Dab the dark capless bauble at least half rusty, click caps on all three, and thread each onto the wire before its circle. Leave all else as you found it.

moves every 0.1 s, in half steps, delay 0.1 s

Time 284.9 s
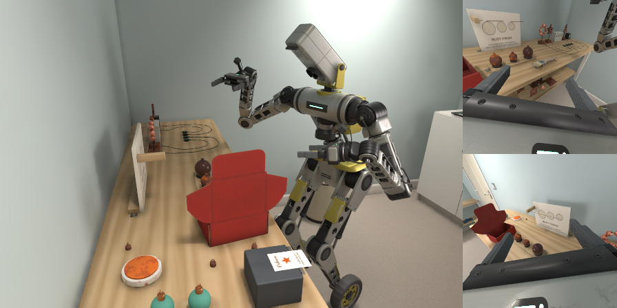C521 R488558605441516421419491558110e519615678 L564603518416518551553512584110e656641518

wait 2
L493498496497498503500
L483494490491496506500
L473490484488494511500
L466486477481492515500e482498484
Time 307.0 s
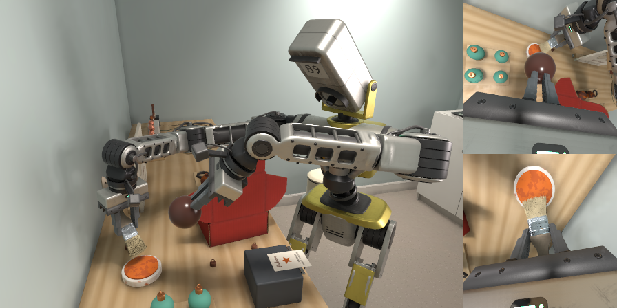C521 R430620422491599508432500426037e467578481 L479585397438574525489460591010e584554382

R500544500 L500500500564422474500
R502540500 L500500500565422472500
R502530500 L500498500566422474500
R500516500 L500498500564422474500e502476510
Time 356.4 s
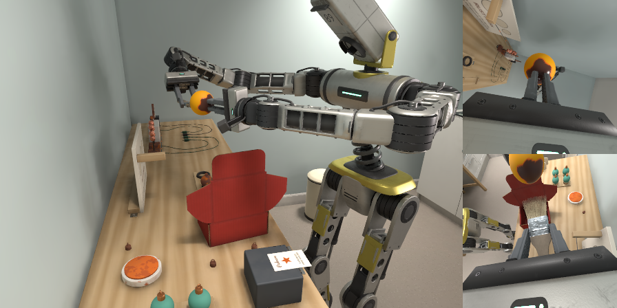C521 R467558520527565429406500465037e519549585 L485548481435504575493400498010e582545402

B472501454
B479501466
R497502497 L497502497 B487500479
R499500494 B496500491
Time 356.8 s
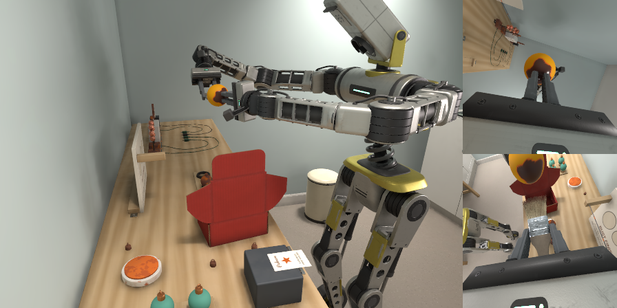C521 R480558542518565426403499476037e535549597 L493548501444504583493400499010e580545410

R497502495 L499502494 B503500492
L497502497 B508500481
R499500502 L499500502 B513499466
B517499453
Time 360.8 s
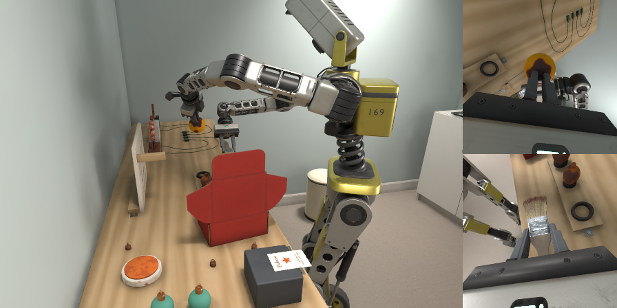C521 R495626572512570430401500483037e559580621 L460587569502579561536442573010e503527480

R501518485 L498546474467514508500e504522532
L500546473467514508500e502528526
R500500500 L508546471468516506500e504524524
L517544469468516504500e505516521
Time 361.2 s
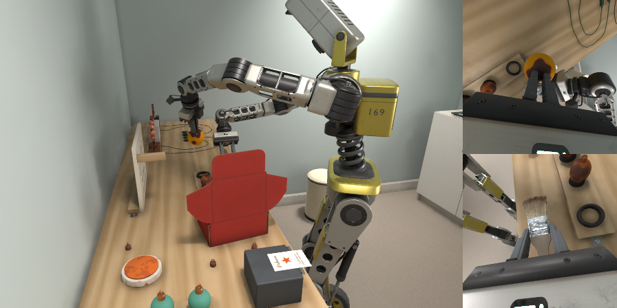C521 R495632568515571431402500479037e557582617 L460597563502592540547464580010e504531487

L527544465468516504500e503510512
L536544461468516504500e500504502
L548542460470514503500e500494498
L552536461472514503500e498494492
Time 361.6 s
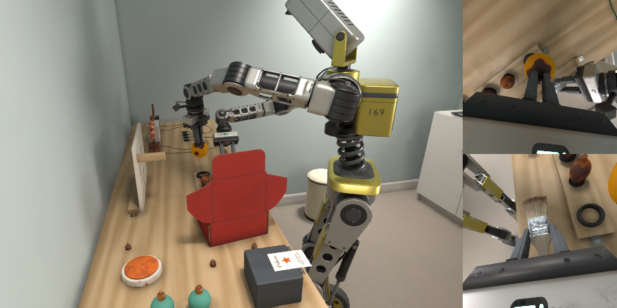C521 R495632568515571431402500479037e557582617 L465607555503599516558485580010e504533490

L544526469478510501500
L532518478486506501500
L518510488
L505502497498502499500
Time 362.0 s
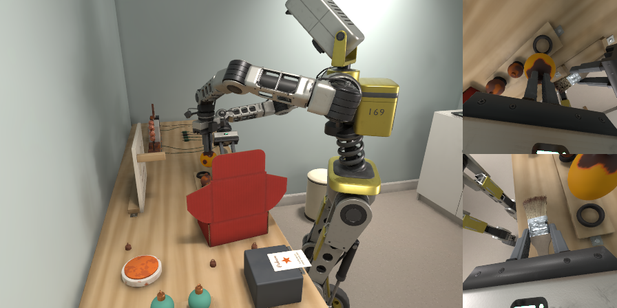C521 R495632568515571431402500479037e557582617 L474613548501600499564500577010e504532489

hold
L500500502500500500500
hold
hold
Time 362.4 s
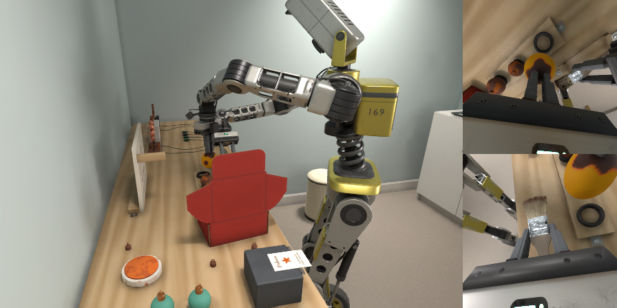C521 R495632568515571431402500479037e557582617 L475613548502600498565500576010e504531489

R500512500 L491506506502500501500
R500526502 L483516514503500503500
R500538502 L473528525503500505500
R500544502 L468536530506500507500
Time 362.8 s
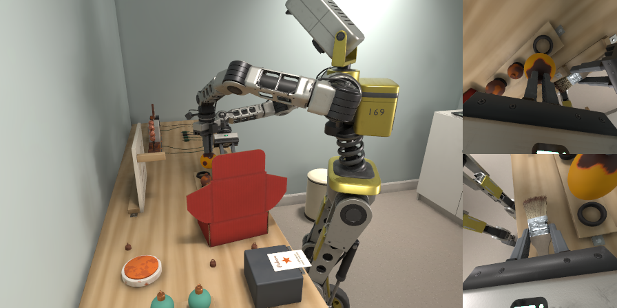C521 R495634568515571431402500479037e557583616 L473615549500600500565500576010e505533490

R502540500 L471540525e504558524
R500528500 L479538517503500503500
R500514500 L490530509
L497518503
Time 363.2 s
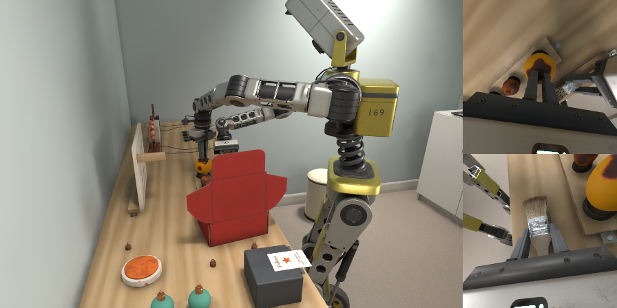C521 R495642568515570431402500479037e556585614 L468623554497600502565500576010e506544496

L500510500
hold
hold
R500500500500500500521 L500502500500500500520
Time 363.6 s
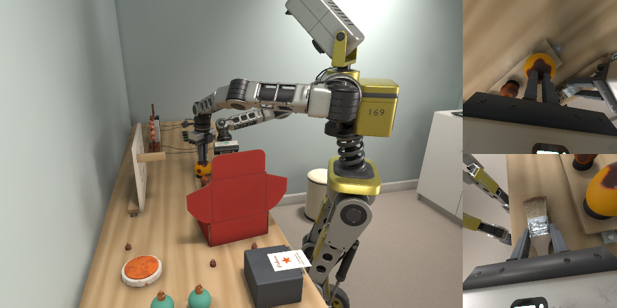C521 R495643568515571431402500479037e556585613 L467626555497600503565500576010e506546497

hold
hold
hold
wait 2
R499486506 L500480500
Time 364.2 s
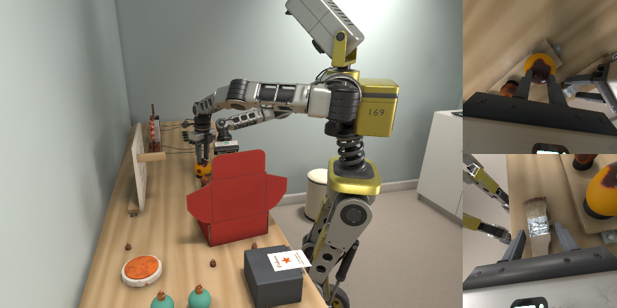C521 R495643568515571431402500479058e556585613 L467626555497600503565500576030e506546497

R497468511 L499460496500498500500
R494446516498506500500 L496446476502490500500
R491436513498512499500 L495444452501482498500
R490452492496522499500 L489458427501472498500
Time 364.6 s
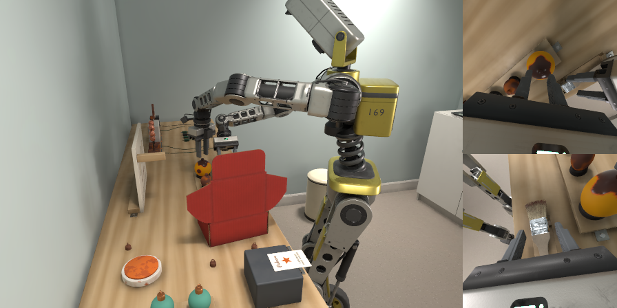C521 R494636570514571431402500480058e557583616 L467619553497600503562500578030e505541493

R491474469494530499503 L486480409503466495500
R493486463492534500500 L484490401503462495500
R491486461492534500500 L484490401501462496500
R493486461492534500500 L487490402501462496500
